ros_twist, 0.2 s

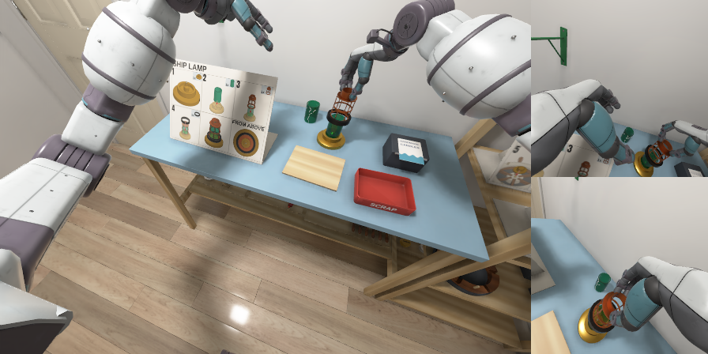R 924 -69 221, -4 10 -99, 92 39 1, 37, tips 21 28 153, 34 85 155, 8 86 155. L 847 204 376, 24 -73 -64, -95 -31 0, 95, tips 21 0 153, 29 -115 155, 6 -115 155. Base. Camera 214 21 570, 60 18 -78, 28 -96 0

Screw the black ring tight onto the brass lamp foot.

right_twist: {linear: {x: 0.003, y: -0.003, z: -0.020}, angular: {x: 0.00, y: 0.00, z: 0.00}}
right_gripper: {position: 0.023}
right_thumb: {thumb_x: 0.000, thumb_y: 0.000, thumb_z: 0.000}
right_index: {index_x: 0.000, index_y: 0.000, index_z: 0.000}
right_middle: {middle_x: 0.000, middle_y: 0.000, middle_z: 0.000}
left_twist: {linear: {x: 0.000, y: 0.000, z: 0.000}, angular: {x: 0.00, y: 0.00, z: 0.00}}
left_gripper: {position: 0.095}
left_thumb: {thumb_x: 0.000, thumb_y: 0.000, thumb_z: 0.000}
left_index: {index_x: 0.000, index_y: 0.000, index_z: 0.000}
left_middle: {middle_x: 0.000, middle_y: 0.000, middle_z: 0.000}
cmd_vel: {linear: {x: 0.000, y: 0.000}, angular: {z: 0.00}}
